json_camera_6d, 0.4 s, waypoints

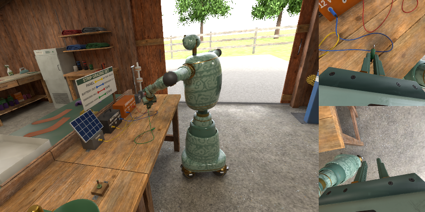R 357 -363 2020, -13 89 44, 21 -41 89, 28. L -92 10 1416, -10 63 77, 92 -23 31, 10. Base. Camera 669, -9 -91 -40
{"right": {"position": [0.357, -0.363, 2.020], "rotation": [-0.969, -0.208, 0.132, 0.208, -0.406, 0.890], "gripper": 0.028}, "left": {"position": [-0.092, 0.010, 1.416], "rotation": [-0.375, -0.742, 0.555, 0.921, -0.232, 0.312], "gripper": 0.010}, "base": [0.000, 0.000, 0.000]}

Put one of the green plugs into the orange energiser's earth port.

{"right": {"position": [0.357, -0.363, 2.020], "rotation": [-0.969, -0.209, 0.131, 0.208, -0.405, 0.890], "gripper": 0.028}, "left": {"position": [-0.124, -0.031, 1.518], "rotation": [-0.657, -0.646, 0.389, 0.704, -0.343, 0.622], "gripper": 0.000}, "base": [0.000, 0.000, 0.000]}
